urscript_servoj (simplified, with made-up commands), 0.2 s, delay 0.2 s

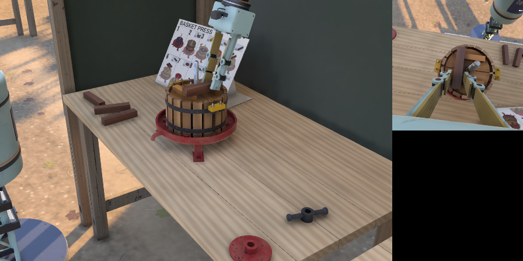R joints 26 47 85 -10 66 -21, 711 -386 986, -34 0 -94, -1 100 0, 40. Torso joints 153. Camera -70 -1513 1531, 47 74 -47, 84 -54 0
servoj([0.4494, 0.8258, 1.4881, -0.1678, 1.1491, -0.3654])
rq_move(197)
set_torso([0.153])

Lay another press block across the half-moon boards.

servoj([0.4495, 0.8010, 1.4772, -0.1654, 1.1837, -0.3718])
